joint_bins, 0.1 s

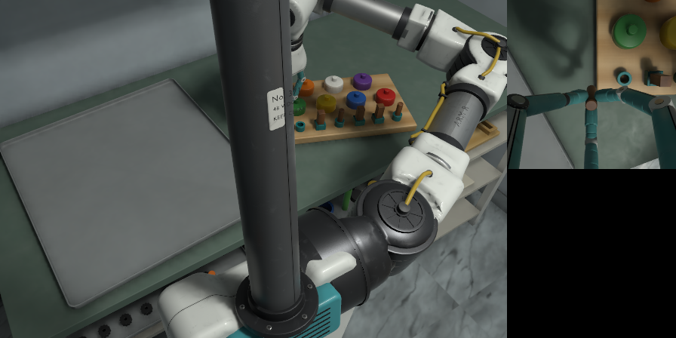R joints 113 69 -90 104 -90 96 -4, 544 -339 106, 13 -6 -99, -78 -63 -7, 10, tips 0 -11 199, 9 5 200, -11 6 200. Torso joints 218. Base. Camera -164 134 836, 59 -33 -74, -49 -87 0

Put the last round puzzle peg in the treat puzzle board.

126 132 128 126 126 126 122 0 128 128 128 128 128 128 128 128 128 128 128 128 128
